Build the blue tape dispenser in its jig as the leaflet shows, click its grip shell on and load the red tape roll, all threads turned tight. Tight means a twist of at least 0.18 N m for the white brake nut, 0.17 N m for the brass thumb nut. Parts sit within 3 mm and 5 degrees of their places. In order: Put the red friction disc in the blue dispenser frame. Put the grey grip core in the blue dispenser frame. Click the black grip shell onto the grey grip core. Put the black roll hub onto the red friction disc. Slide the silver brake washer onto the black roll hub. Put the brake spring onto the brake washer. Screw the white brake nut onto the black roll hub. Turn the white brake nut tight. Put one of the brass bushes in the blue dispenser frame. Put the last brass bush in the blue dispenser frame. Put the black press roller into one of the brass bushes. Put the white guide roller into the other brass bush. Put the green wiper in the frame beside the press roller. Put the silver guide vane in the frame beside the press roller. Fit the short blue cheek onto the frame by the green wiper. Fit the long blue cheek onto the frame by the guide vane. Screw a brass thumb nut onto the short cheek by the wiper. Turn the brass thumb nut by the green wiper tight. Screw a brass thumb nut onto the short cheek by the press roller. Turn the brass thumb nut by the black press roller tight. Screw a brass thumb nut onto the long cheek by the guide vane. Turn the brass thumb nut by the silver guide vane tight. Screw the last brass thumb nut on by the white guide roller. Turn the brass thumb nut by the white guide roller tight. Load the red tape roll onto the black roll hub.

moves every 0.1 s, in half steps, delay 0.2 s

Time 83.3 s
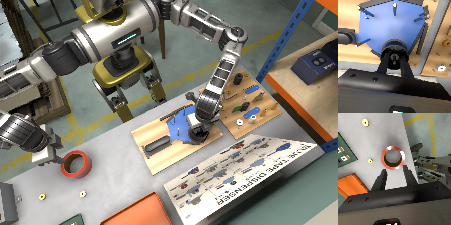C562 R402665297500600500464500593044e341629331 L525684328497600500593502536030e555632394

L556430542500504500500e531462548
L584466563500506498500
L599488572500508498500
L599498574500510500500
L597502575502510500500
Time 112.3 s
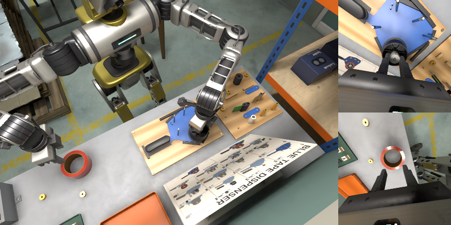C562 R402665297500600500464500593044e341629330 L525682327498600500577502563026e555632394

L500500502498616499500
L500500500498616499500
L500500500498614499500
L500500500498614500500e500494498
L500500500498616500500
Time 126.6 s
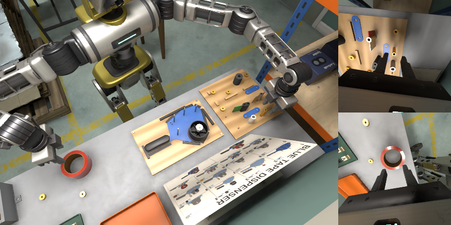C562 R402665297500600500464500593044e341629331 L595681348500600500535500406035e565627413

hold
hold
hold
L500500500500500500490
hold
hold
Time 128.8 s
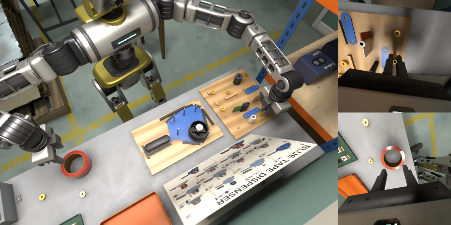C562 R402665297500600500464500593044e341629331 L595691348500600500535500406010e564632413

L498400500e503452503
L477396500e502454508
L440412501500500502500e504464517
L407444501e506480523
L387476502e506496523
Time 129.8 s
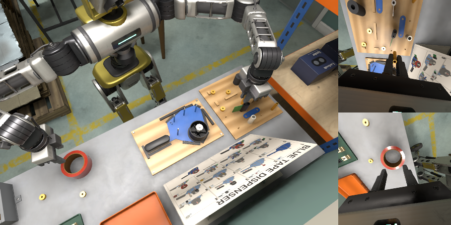C562 R402665297500600500464500593044e341629331 L559663348500600500535500406010e566621419

L372500499
L372502501e483492451
L376504500
L397508499501500504500
L430518499
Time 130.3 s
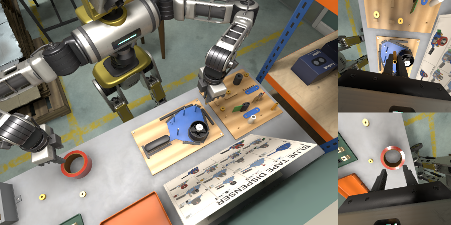C562 R402665297500600500464500593044e341630330 L524663349499600499535500406010e562620407

L461524502
L484524502
L496520499
L500514500
L502506500
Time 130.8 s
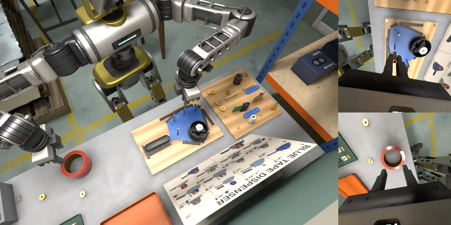C562 R402665297500600500464500593044e341630330 L511668349498600500535501406010e560622402

hold
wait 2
L500502500
L500506498500500498500
L498508499
L498510499
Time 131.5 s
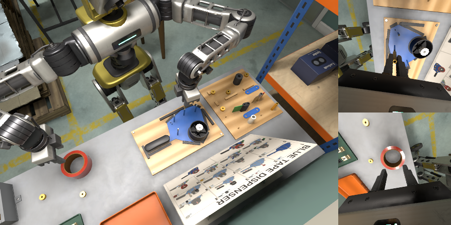C562 R402665297500600500464500593044e341630330 L511670349498600500535501406010e560623402

L500510500
L500508500
L500508500
L500510500
L500506500
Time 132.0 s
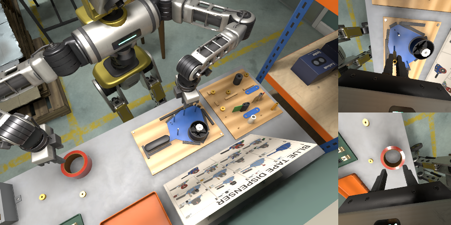C562 R402665297500600500464500593044e341630330 L511672349498600500535500406010e560624402

hold
hold
L500518500
L500538500
L500552500
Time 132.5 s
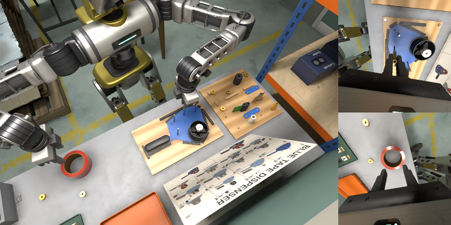C562 R402665297500600500464500593044e341630330 L511674349498600500535500406010e560626402

L500566498
L500550498
L500532500
L500518500
hold
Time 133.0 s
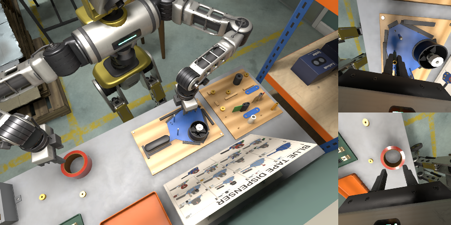C562 R402665297500600500464500593044e341630330 L510686349498600500535500406010e560632402

hold
hold
L500500500500500500515
hold
hold
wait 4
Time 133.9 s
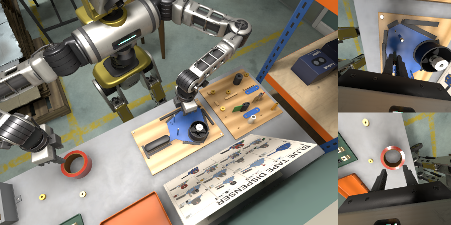C562 R402665297500600500464500593044e341630330 L510689349498600500535500406025e560633402

hold
L500486500
L500464500e502474500
L508438500500496500500
L523412500500492498500
L553420505500486500500
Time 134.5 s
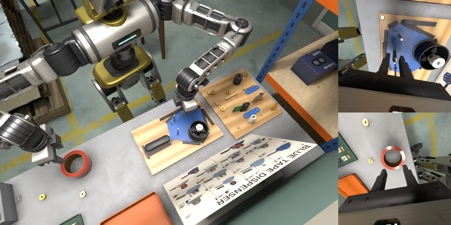C562 R402665297500600500464500593044e341629331 L511683349498600500535500406025e560628402

L590452506500478500500
L615482508500472500500
L622494509500466500500
L622500510502462500500
L622502510501462498500e510494547
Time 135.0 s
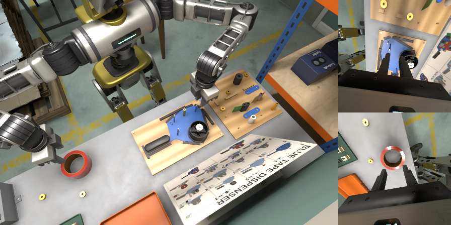C562 R402665297500600500464500593044e341629331 L532669350499600499553500415025e566623416

L622500509500460498500
L622500509500458498500
L622500509502460500500
L622500509502460500500
L622500509500460498500
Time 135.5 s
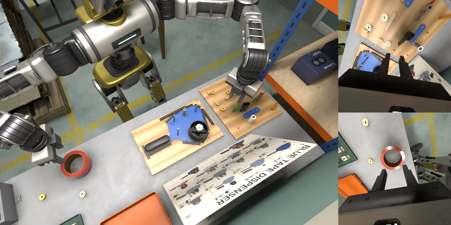C562 R402665297500600500464500593044e341629331 L566669353499600499581500442025e567623425

L620500509500462498500
L615508506500466498500
L608522504500470498500
L585536503501476498500
L546546503501484498500e493510471
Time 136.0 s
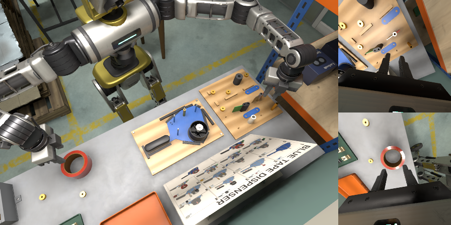C562 R402665297500600500464500593044e341629331 L599670355499600499597501474025e566623417

L516546498
L503534497500498498500
L500522498
L500512498
L500506498
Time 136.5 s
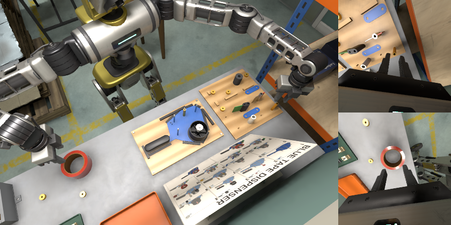C562 R402665297500600500464500593044e341629331 L609681356499600500599501484025e565627413

hold
hold
hold
L498520500
L498538499
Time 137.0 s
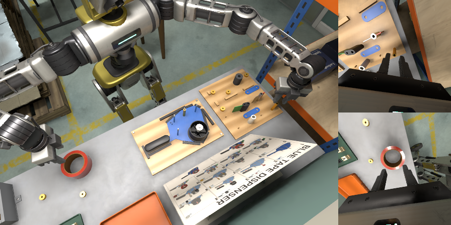C562 R402665297500600500464500593044e341629331 L609682355500600500599500484025e565627413

L500542500
L500534500
L500520500
hold
hold
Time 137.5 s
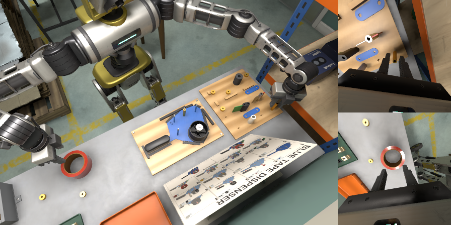C562 R402665297500600500464500593044e341629331 L608691355500600500599500484025e564631412

L500500500500500498482
hold
L500500500500500500500
hold
L500496500
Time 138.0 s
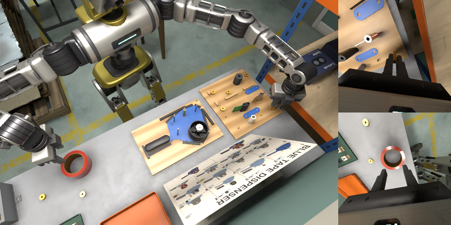C562 R402665297500600500464500593044e341629331 L608691355500600500599500484010e564631413

L500476500
L500450500
L500418500
L493396498e500450500
L465400490e503454512
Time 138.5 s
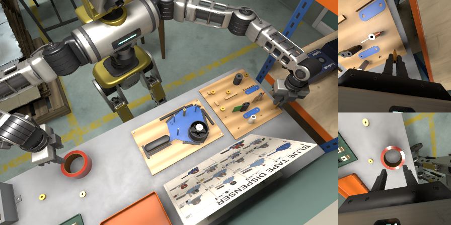C562 R402665297500600500464500593044e341629331 L608680355500600500599499484010e565627413

L432422482e505466519
L405456474500500502500e505484519
L389486468e503498514
L382500466e501502504
L382502466
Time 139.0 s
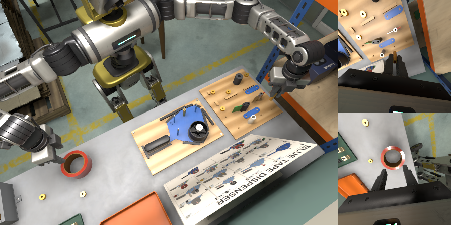C562 R402665297500600500464500593044e341629331 L588663350501600500599499484010e566619418

L380502464
L380502464
L380502464
L380502466e484496454
L382502466499500504500e479492448
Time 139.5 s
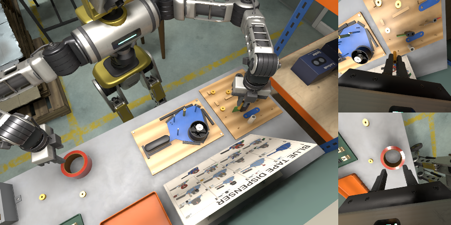C562 R402665297500600500464500593044e341629331 L555663340500600500599500484010e564620411

L382500466
L382500466
L384498465
L384502467
L391504468
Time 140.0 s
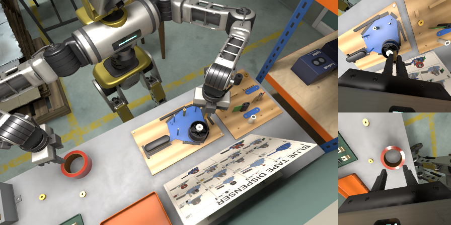C562 R402665297500600500464500593044e341630330 L523663331499600499599501484010e556619395

L419514475
L451522486
L478524495
L494522500
L500516500
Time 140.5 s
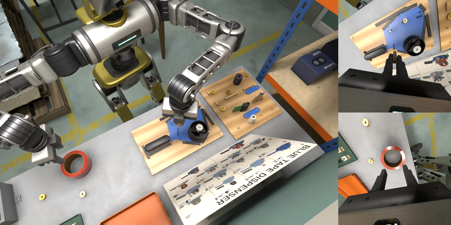C562 R402665297500600500464500593044e341630330 L503667326499600499599501484010e547621384

L502510500e502498501
hold
hold
hold
hold
